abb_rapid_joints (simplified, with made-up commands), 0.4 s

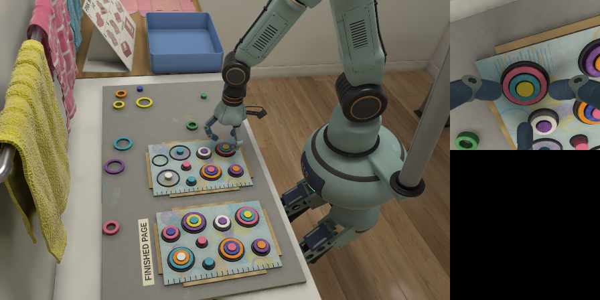R joints 17 9 134 7 27 -62, 302 -99 59, 1 0 -100, 78 63 1, 52, tips 0 -34 135, 30 17 136, -29 17 135. Torso joints 212. Base. Camera 638 716 839, -28 -68 -68, -95 30 9
MoveAbsJ [17.0,8.9,133.6,6.6,27.3,-61.8], v10, fine, tool0;
g_MoveTo 52.1;
Set_thumb [0.0,-33.8,135.0];
Set_index [29.7,17.4,135.8];
Set_middle [-29.3,16.9,135.5];
Set_torso [212.0];
Set_base [0.0,0.0,0.0];

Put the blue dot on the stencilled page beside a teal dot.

MoveAbsJ [17.3,9.2,133.0,6.7,27.9,-62.1], v10, fine, tool0;
g_MoveTo 53.1;
Set_thumb [0.0,-34.5,136.0];
Set_index [29.5,17.4,135.8];
Set_middle [-29.7,17.0,135.6];
Set_base [3.2,-2.6,0.0];
